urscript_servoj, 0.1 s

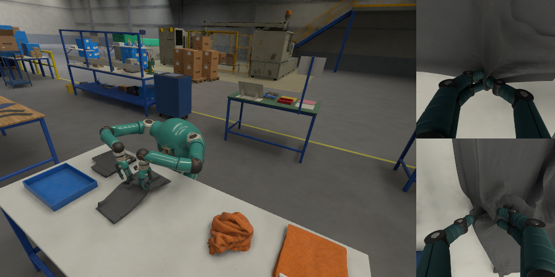R joints 119 50 -72 97 97 -89 -19, 519 -42 49, 0 8 -100, -4 100 8, 40, tips 0 -30 145, 12 28 146, -12 28 146. L joints 109 62 -56 101 94 -103 64, 526 161 78, 0 -1 -100, -100 0 0, 0, tips 0 8 143, 12 -9 145, -12 -8 145. Torso joints 329. Base. Camera 1180 933 909, -78 -43 -45, -50 86 5
servoj([2.0834, 0.8784, -1.2638, 1.6855, 1.6964, -1.5471, -0.3330]) # right
rq_move(173) # right
set_thumb([0.000, -0.030, 0.145]) # right
set_index([0.012, 0.028, 0.146]) # right
set_middle([-0.012, 0.028, 0.146]) # right
servoj([1.9006, 1.0892, -0.9849, 1.7568, 1.6429, -1.7980, 1.1089]) # left
rq_move(255) # left
set_thumb([0.000, 0.008, 0.143]) # left
set_index([0.012, -0.009, 0.145]) # left
set_middle([-0.012, -0.008, 0.145]) # left
set_torso([0.329])
set_base([0.000, 0.000, 0.0000])

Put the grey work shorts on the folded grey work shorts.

servoj([2.0813, 0.8774, -1.2626, 1.6839, 1.6975, -1.5477, -0.3456]) # right
rq_move(174) # right
set_thumb([0.000, -0.015, 0.129]) # left
set_index([0.012, 0.011, 0.135]) # left
set_middle([-0.012, 0.010, 0.135]) # left
set_base([0.000, 0.000, 0.0001])
